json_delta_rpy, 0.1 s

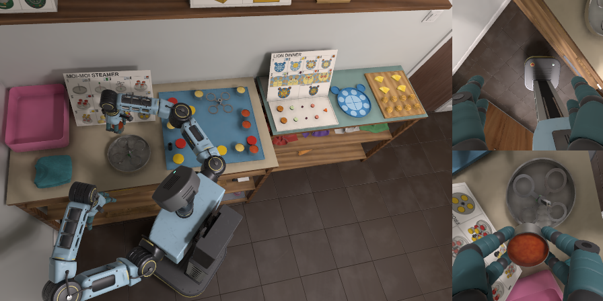R 584 -189 219, -1 -1 -100, -32 95 -1, 33, tips 19 -24 130, 19 25 131, -19 25 131, -19 -25 131. L 329 180 347, 0 0 -100, 0 -100 0, 112, tips 19 66 131, 19 -66 131, -19 -66 131, -19 66 131. Base. Camera -116 271 1607, 13 -43 -89, -83 -54 14

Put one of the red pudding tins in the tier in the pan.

{"right": {"grip": 0.17}}
